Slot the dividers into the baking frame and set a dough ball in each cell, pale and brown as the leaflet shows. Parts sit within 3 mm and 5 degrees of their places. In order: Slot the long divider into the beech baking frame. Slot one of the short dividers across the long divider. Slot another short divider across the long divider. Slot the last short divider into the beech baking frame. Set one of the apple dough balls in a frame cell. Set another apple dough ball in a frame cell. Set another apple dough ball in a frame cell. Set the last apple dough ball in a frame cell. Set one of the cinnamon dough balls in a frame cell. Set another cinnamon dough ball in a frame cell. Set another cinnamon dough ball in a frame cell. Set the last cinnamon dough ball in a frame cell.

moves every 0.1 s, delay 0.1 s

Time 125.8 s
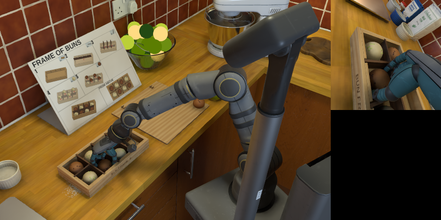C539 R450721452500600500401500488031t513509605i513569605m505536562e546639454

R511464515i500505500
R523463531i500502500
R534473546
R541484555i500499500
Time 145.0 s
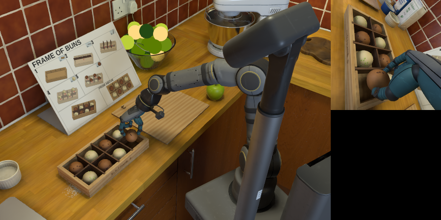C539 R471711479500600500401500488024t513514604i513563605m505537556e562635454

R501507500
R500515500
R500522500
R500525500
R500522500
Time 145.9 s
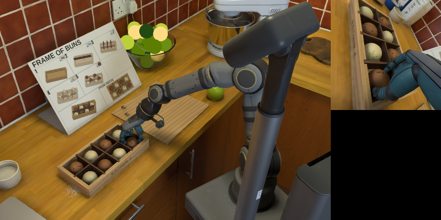C539 R471721478500600500401500488024t513514604i513563605m505537556e561637459

Rt500498500i500502500
Rt500497500i500503500
hold
R500500501
Ri500501500m500499503
Ri500501500m500499504
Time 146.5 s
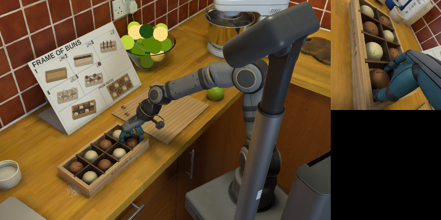C539 R471721478500600500401500488029t513511604i513567605m505537556e561637459

Rm500500504
Ri500501500
hold
R501500500m500500501
hold
R501498500i500501500
R500488500
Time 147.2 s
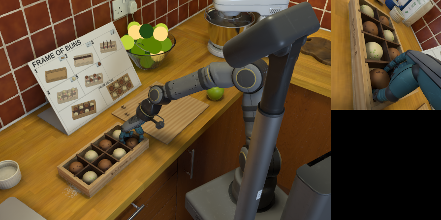C539 R471721479500600500401500488029t513510604i513568605m505537561e561637460

R501476500t500498500i500503500
R503460499t500492500i500508500
R507448496t500487500i500513500m500500501
R514441490t500483500i500514500
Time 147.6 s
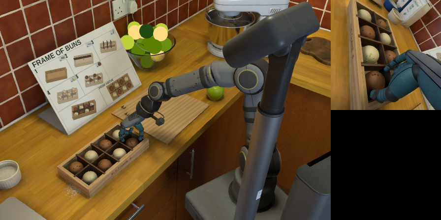C539 R471716478500600500401500488033t513508604i513571605m505537561e562636456

R521441484500500499500t500486499i500513499
R528446479i500508498
R530451475
R528460477
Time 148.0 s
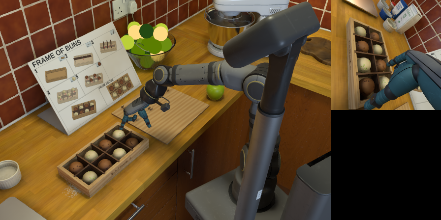C539 R476698475500600501401500488058t512491604i513587605m505537562e565631438

R523469481
R515480489
Re499504484
hold
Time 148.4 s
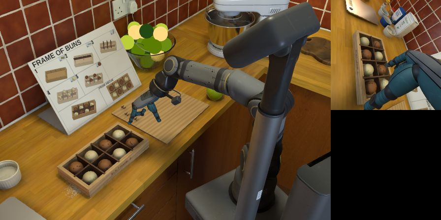C539 R484687468500600501401500488058t512490603i513585605m505537562e565632420

hold
hold
hold
hold
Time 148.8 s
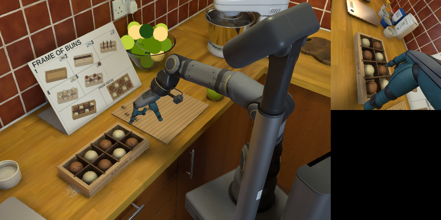C539 R485686468501600500401501488058t512490603i513585605m505537562e565633418

hold
hold
hold
hold
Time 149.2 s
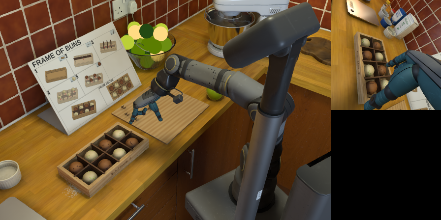C539 R485686468501600500401501488058t512490603i513585605m505537562e564633418

hold
hold
hold
hold
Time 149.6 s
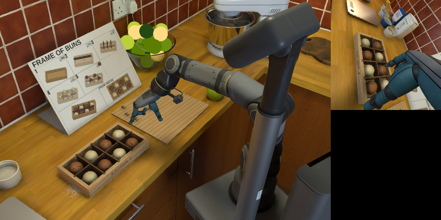C539 R485686468501600500401501488058t512490603i513585605m505537562e564633418

done
